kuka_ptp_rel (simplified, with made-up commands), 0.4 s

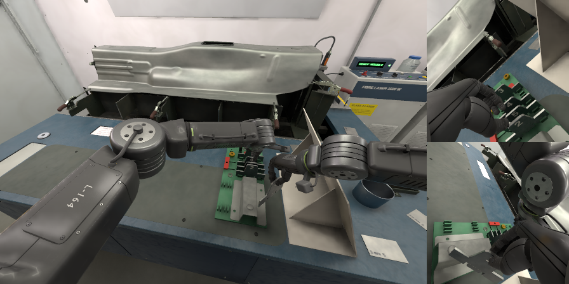R joints 121 68 -123 136 69 -51 45, 427 -184 938, 0 0 -100, 86 51 0, 0, tips 12 32 104, 20 44 105, 5 46 105, -9 36 47, -18 35 43. L joints 92 -7 -102 68 61 -66 74, 572 -158 891, 0 0 -100, -98 19 0, 13, tips 13 -27 104, 20 -52 105, 5 -52 105, -8 -34 56, -18 -33 50. Torso joints 651. Base. Head 0 40. Camera 139 -2 1330, 76 0 -65, 0 -100 0

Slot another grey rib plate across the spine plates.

R: PTP_REL {A1 -0.06, A2 -0.02, A3 -0.03, A4 -0.03, A5 -0.06, A6 0.05, A7 0.01}
L: PTP_REL {A1 -1.93, A2 -0.32, A3 -0.62, A4 -0.81, A5 -1.71, A6 0.95, A7 0.47}
L: GRIP(13.2)
